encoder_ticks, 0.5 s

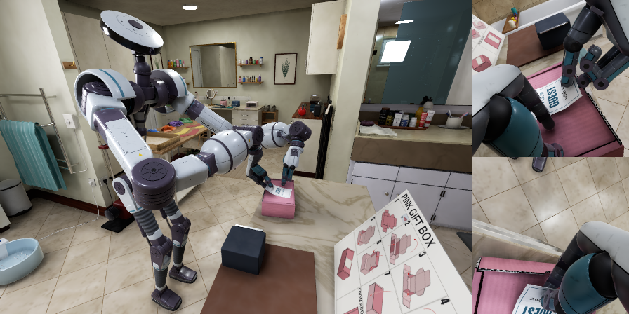R joints 76 28 -75 106 61 -83 -92, 656 24 96, 71 0 -70, -66 35 -67, 0, tips 21 50 153, 25 66 155, 9 55 80. L joints 58 24 -32 79 76 -93 -46, 714 105 90, -20 -3 -98, -15 99 0, 11, tips 22 -36 153, 23 -80 155, 8 -54 93. Torso joints 538. Base. Camera 835 -812 585, -34 86 -38, 93 36 -3
2908,2368,1194,3252,2737,1107,1003,0,21,50,153,25,66,155,9,55,80,2708,2317,1686,2945,2914,988,1525,11,22,-36,153,23,-80,155,8,-54,93,538,0,0,2048

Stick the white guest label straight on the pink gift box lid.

2925,2361,1209,3237,2777,1086,993,0,23,53,152,26,62,153,9,55,81,2705,2316,1687,2940,2916,992,1519,12,20,-34,153,23,-81,155,8,-54,93,538,0,0,2048
